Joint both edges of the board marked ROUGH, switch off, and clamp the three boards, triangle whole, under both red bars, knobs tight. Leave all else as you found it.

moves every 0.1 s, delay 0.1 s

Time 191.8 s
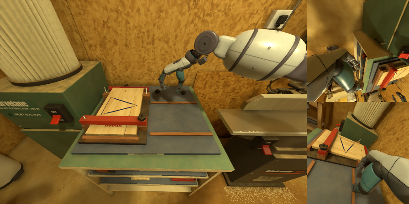C540 R527576370500600499408500539050t522523653i529593655m506594654e640534294 L385585257586500552500400500045t521475653i530410654m506410655e367514124 E500540

R543499550501514499500
R543500550501514499500e499497501
R542501549501513499500e497496503
R540503547501512499500e495498505
R532513539501510500500e495505505
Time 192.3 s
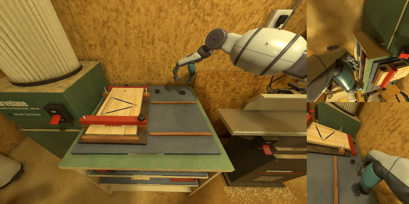C540 R549576395500600499419500559050t522523653i529593655m506594654e640534294 L385585257586500552500400500045t521475653i530410654m506410655e367514124 E500540

R523526528501507500500e497510503
R513538517e498515502
R507542509e499517501
R503535504
R502524502
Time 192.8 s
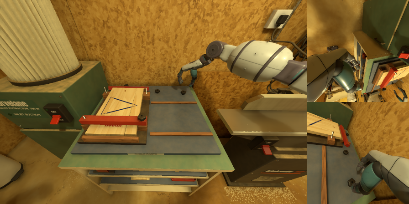C540 R558591406500600499424500565050t522523653i529593655m506594654e638539295 L385585257586500552500400500045t521475653i530410654m506410655e367514124 E500540

R500510501
R499504500
hold
R500500500
hold
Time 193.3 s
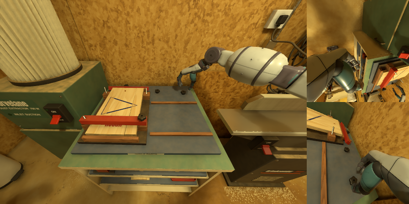C540 R558595407500600500424500565050t522523653i529593655m506594654e638542295 L385585257586500552500400500045t521475653i530410654m506410655e367514124 E500540

hold
R498510502
R496520503
R496525503
R499521502
R500519500e499504501
R500517499e499504501
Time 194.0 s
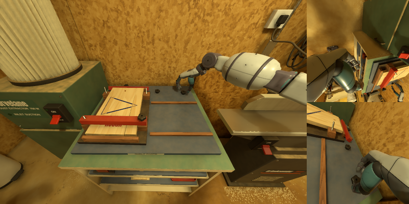C540 R557603408500600500424500565050t522523653i529593655m506594654e637546296 L385585257586500552500400500045t521475653i530410654m506410655e367514124 E500540

R500511499
R500505500
hold
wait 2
Rt500504500i500497500m500497500
Rt500505500i500495500m500495500
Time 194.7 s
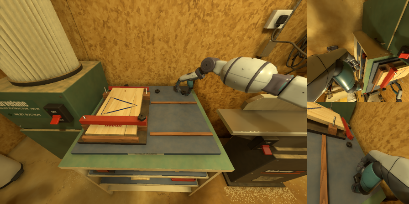C540 R557608408500600500424500565050t522523653i529593655m506594654e637548296 L385585257586500552500400500045t521475653i530410654m506410655e367514124 E500540

Rt500505500
Rt500505500i500495500m500495500
Rt499504500i500495500m500495500
Rt499504500i500495500m500495500
Rt500504500i500495500m500495500
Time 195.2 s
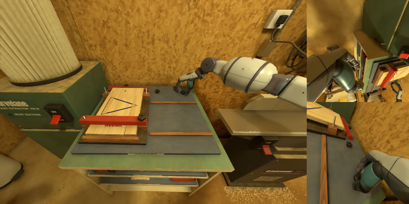C540 R557608408500600500424500565035t521530653i529585655m506586654e637548296 L385585257586500552500400500045t521475653i530410654m506410655e367514124 E500540

Rt500505500i500495500m500495500
Rt500500499i500495500m499500500
Ri500498500m500501500
Rt501514497i500493498m500496499
Rt503527493i500486495m501491497
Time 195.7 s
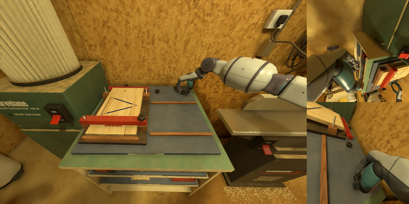C540 R557608408500600500424500565031t521531653i529580655m506584655e637548296 L385585257586500552500400500045t521475653i530410654m506410655e367514124 E500540

Rt502524494i500488496m500492497
Ri500487496m500492497
Rt502524493i500486495m500491497
hold
hold
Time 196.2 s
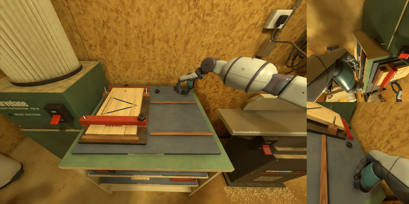C540 R557608408500600500424500565026t521534653i530579654m505583654e637548296 L385585257586500552500400500045t521475653i530410654m506410655e367514124 E500540

hold
R499492500
R498482499500499500500
R497466498500498500500
R496456497e499481503
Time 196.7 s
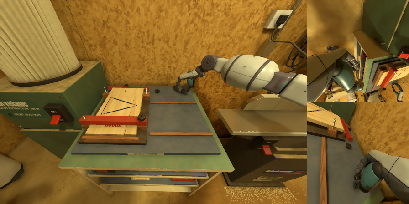C540 R556603407500600500424500565026t521534653i530579654m505583654e637546296 L385585257586500552500400500045t521475653i530410654m506410655e367514124 E500540

R496447498500498500500t503526492i499485496m501491497e500476501
R494448496500497500500t502524493i499487496e498477503
R485453491499496499500e496481503
R474462486499495498500i499486495e492483507
R458477478498494498500t503525492i500485495e490487508
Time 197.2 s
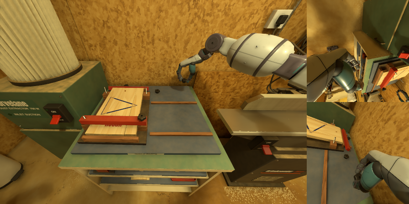C540 R552579404500600500420500561026t522534653i530579654m506583654e636537297 L385585257586500552500400500045t521475653i530410654m506410655e367514124 E500540

R447492470498493497500t502524493i500486496e488491510
R441499466498493497500e485492512
R441500466498492497500t503527492i499484495m500490497e481494515
R441500466498492498500t503530490i499482494m500489496e479493516
R440501466498492498500t504533488i499479492m500487495e477494517
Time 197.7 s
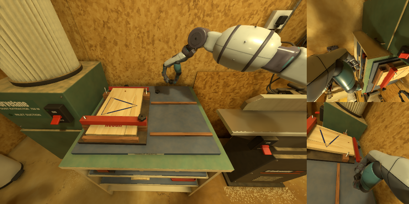C540 R526576389506600498414506550026t522535653i530579654m506583655e630532303 L385586257586500552500400500045t521475653i530410654m506410655e367515125 E500540

R440500466498493498500e474492518
R441499466498493497500
R441500466498493497500
R441501466498492497500t503530490i500481494m501488496e465495520
R440500466498492498500t503531489i500480493e461492520
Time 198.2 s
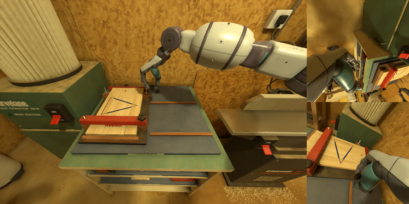C540 R496576372511599496409512539026t522535653i530579654m505582654e616528312 L385585257586500552500400500045t521475653i530410654m506410655e367514124 E500540

R440500466499491497500t502525492i499484495m501490496e458489519
R440499466499491497500t502523493i499486495m501491496e456491518
R441500466499491497500e454494517
R441500466499491497500m501491497e450494516
R440499466499491497500e447492514
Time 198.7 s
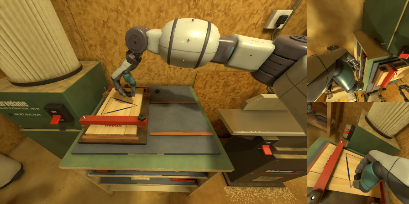C540 R467576354517598496405518524026t522535653i530579654m506583654e595524321 L385585257586500552500400500045t521475653i530410654m506410655e367514124 E500540

R440500465499491497500e445493512
R441500465500491497500e444493509
R441501465500491497500e441495507
R441500466499491498500e441495504
R445504468499492498500
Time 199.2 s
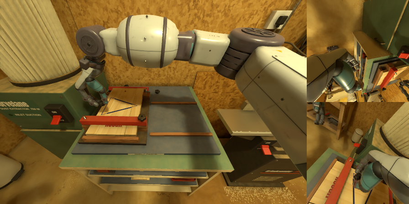C540 R438576337524597499403524509026t522535653i530579654m506583654e566520326 L385586257586500552500400500045t521475653i530410654m506410655e366514124 E500540

R452504473500493498500t502526492i499483495m500489496
R467509480t502525492i499484495
R480510488t502523493i499486495m500490496
R492506495t502524493i499484495
Rt502523493i500485495
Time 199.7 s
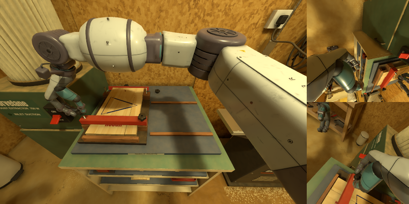C540 R420579326527596500404527501026t522535653i530580654m505583654e544521326 L385585257586500552500400500045t521475653i530410654m506410655e367514124 E500540

Rm501491497
Ri500486496
hold
R499503500
R499508501
